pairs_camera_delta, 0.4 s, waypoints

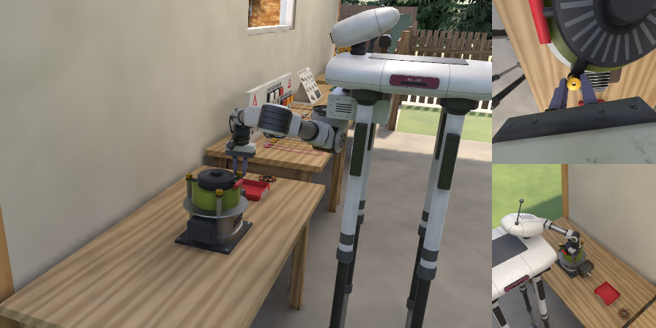R -24 34 1756, -3 94 33, -97 -11 20, 24. Base. Camera 850, 3 -94 -33

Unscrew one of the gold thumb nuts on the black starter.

position x=+0 y=+1 z=+1 rotation rx=-0.2 ry=+2.7 rz=+1.2 grip=+14 | base forward=+0 left=+0 turn_left=+0.0
